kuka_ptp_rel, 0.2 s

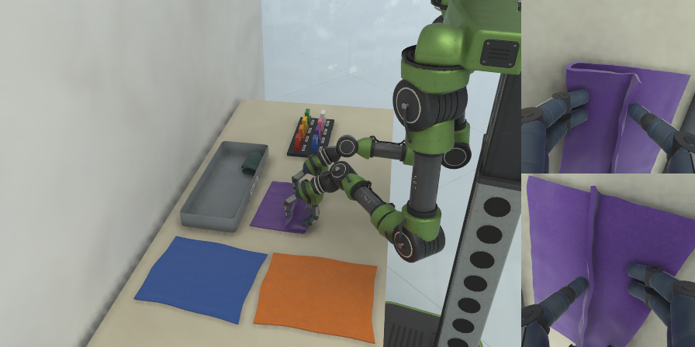R joints -12 -16 110 24 -36 152, 480 -96 31, 32 17 -93, -83 -44 -36, 43, tips 0 -31 146, 12 29 146, -12 29 146. L joints -41 -12 107 -53 -61 -115, 452 50 33, 35 7 -93, 91 19 36, 44, tips 0 31 145, 12 -30 146, -12 -30 146. Torso joints 658. Base. Camera 5 1274 1080, 36 -75 -55, -91 -40 -4

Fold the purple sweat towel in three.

R: PTP_REL {A1 -0.02, A2 -0.68, A3 0.32, A4 0.17, A5 0.33, A6 -0.21}
R: GRIP(45.1)
L: PTP_REL {A1 -0.56, A2 -0.52, A3 0.30, A4 -0.32, A5 -0.32, A6 0.59}
L: GRIP(44.7)
L: SET_middle({middle_x 0.0, middle_y 0.2, middle_z 0.9})
